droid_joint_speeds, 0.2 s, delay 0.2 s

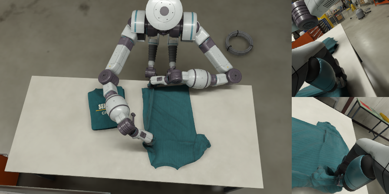R joints 119 23 -59 58 93 -81 -40, 949 -71 947, 0 -1 -100, 30 95 -1, 0, tips 20 47 154, 29 64 155, 7 61 154. L joints 95 46 -67 137 77 -53 -2, 481 -59 835, 2 -26 -97, -7 96 -26, 0, tips 19 -49 154, 31 -63 155, 6 -63 154. Torso joints 277. Base. Camera 1399 15 2638, -41 -6 -91, -8 100 -3

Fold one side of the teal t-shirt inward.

[-0.07, 0.19, 0.07, 0.20, 0.02, -0.05, 0.00, 1.00, 0.000, 0.000, 0.000, 0.000, 0.000, 0.000, 0.000, 0.000, 0.000, 0.00, 0.00, 0.00, 0.00, 0.00, 0.00, 0.00, 1.00, 0.000, 0.000, 0.000, 0.000, 0.000, 0.000, 0.000, 0.000, 0.000, 0.000, 0.000, 0.000, 0.00]
